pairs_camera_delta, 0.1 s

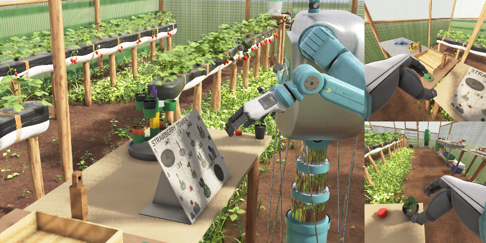R 405 -19 2274, -39 66 64, 73 -21 65, 71, tips 15 3 125, 21 90 125, 4 89 126. L 154 14 1315, -43 59 69, 75 -20 64, 53, tips 15 -13 124, 21 -81 125, 4 -81 125. Base. Camera 1520, 0 -95 -30

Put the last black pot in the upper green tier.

R: position x=-10 y=+17 z=+17 grip=+1 thumb thumb_x=+0 thumb_y=+0 thumb_z=+0 index index_x=+0 index_y=+0 index_z=+0 middle middle_x=+0 middle_y=+0 middle_z=+0 | L: position x=+0 y=+0 z=+0 grip=+1 thumb thumb_x=+0 thumb_y=+0 thumb_z=+0 index index_x=+0 index_y=+0 index_z=+0 | base forward=+0 left=+0 turn_left=+0.0
